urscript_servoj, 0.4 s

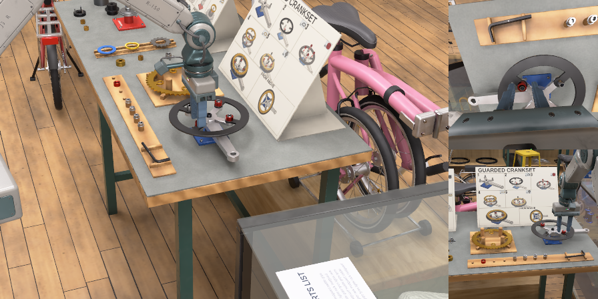R joints 3 38 -9 90 7 53 -7, 617 -94 80, 0 0 -100, 14 99 0, 33. Torso joints 520. Base. Camera -69 -1473 985, 40 74 -54, 88 -47 1
servoj([0.0546, 0.6675, -0.1603, 1.5641, 0.1195, 0.9177, -0.1158])
rq_move(178)
set_torso([0.520])
set_base([0.000, 0.000, 0.0000])

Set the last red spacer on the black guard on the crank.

servoj([-0.0603, 0.6040, -0.1584, 1.6245, 0.1069, 0.9203, 0.0025])
set_base([0.000, 0.000, 0.0001])
